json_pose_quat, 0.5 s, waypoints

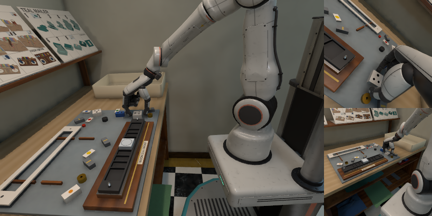R 504 -239 34, 0 0 -100, 100 1 0, 32, tips 21 29 176, 22 104 178, 9 62 105, -14 57 94, -30 55 84. Base. Camera 371 519 429, 1 -90 -45, -100 2 -6
{"arm": {"position": [0.504, -0.239, 0.034], "rotation": [0.003, -0.703, -0.711, 0.001], "gripper": 0.032, "thumb": [0.021, 0.029, 0.176], "index": [0.022, 0.104, 0.178], "middle": [0.009, 0.062, 0.105], "ring": [-0.014, 0.057, 0.094], "little": [-0.030, 0.055, 0.084]}, "base": [0.000, 0.000, 0.000]}

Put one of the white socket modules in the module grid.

{"arm": {"position": [0.505, -0.239, 0.035], "rotation": [0.002, -0.703, -0.711, 0.001], "gripper": 0.025, "thumb": [0.022, 0.034, 0.176], "index": [0.022, 0.099, 0.178]}}
